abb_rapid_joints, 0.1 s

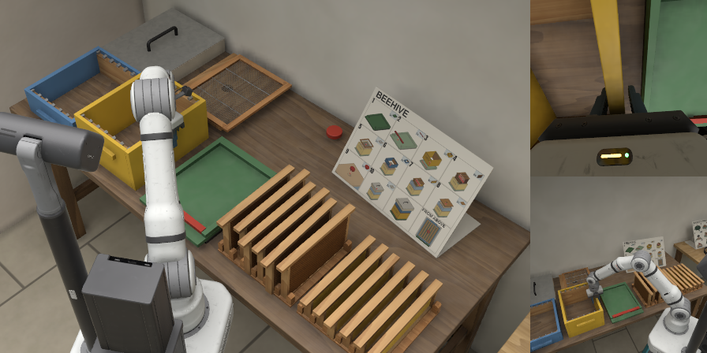R joints -18 36 93 0 51 49, 609 179 87, 1 0 -100, -51 -86 -1, 34. Torso joints 349. Base. Camera -817 -396 1552, 67 13 -73, 19 -98 0
MoveAbsJ [-18.1,35.7,93.3,0.1,50.6,48.8], vmax, fine, tool0;
g_MoveTo 34.2;
Set_torso [349.4];
Set_base [0.0,0.0,0.0];

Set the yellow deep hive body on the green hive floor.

MoveAbsJ [-18.1,35.7,93.2,0.1,50.7,48.8], vmax, fine, tool0;
g_MoveTo 0.2;
